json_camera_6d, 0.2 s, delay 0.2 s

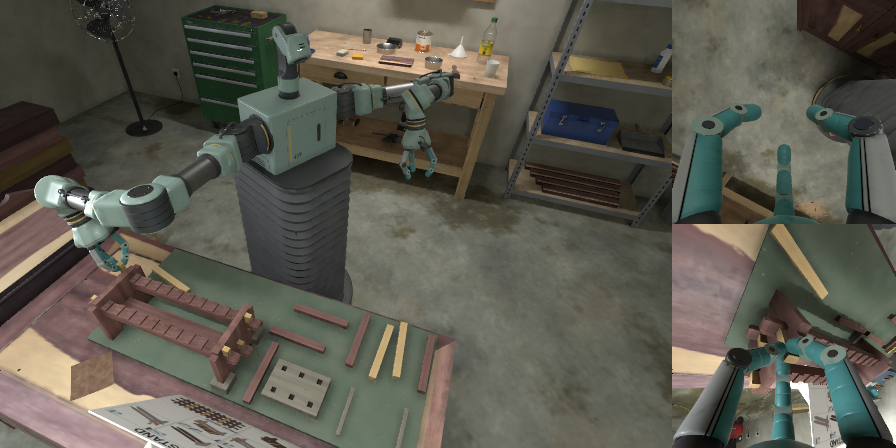R -609 112 1030, 29 80 53, 89 -2 -46, 5, tips 0 -6 145, 11 5 146, -12 5 146. L 271 -176 1247, 12 87 48, -81 37 -46, 59, tips 0 37 146, 33 -19 147, -33 -19 147. Base. Camera 969, 3 -74 -67
{"right": {"position": [-0.609, 0.112, 1.030], "rotation": [0.355, -0.605, 0.713, 0.887, -0.023, -0.461], "gripper": 0.005, "thumb": [0.000, -0.006, 0.145], "index": [0.011, 0.005, 0.146], "middle": [-0.012, 0.005, 0.146]}, "left": {"position": [0.271, -0.176, 1.247], "rotation": [0.578, 0.338, -0.742, -0.808, 0.366, -0.462], "gripper": 0.059, "thumb": [0.000, 0.037, 0.146], "index": [0.033, -0.019, 0.147], "middle": [-0.033, -0.019, 0.147]}, "base": [0.000, 0.000, 0.000]}

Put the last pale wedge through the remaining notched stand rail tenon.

{"right": {"position": [-0.609, 0.126, 1.042], "rotation": [0.355, -0.606, 0.712, 0.890, -0.015, -0.456], "gripper": 0.000, "thumb": [0.000, -0.002, 0.143], "index": [-0.001, 0.001, 0.139], "middle": [0.001, 0.001, 0.140]}, "left": {"position": [0.271, -0.176, 1.247], "rotation": [0.578, 0.337, -0.743, -0.808, 0.366, -0.463], "gripper": 0.060, "thumb": [0.000, 0.038, 0.146], "index": [0.033, -0.019, 0.147], "middle": [-0.033, -0.019, 0.147]}, "base": [0.000, 0.000, 0.000]}
